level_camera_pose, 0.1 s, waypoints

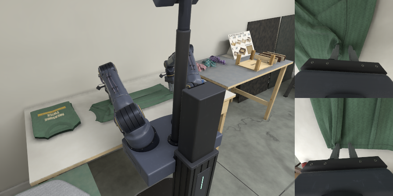R 189 738 1398, 12 98 -19, -52 22 82, 27. L -296 739 1240, 1 100 -1, -53 1 85, 29. Base. Camera 1589, -1 50 87, 100 3 0
R547685600512598481448522582027 L426685560501600499447501585029 B500500500

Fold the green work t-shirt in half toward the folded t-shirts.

R546682601510598484447519583030 L425682561501600500447501584033
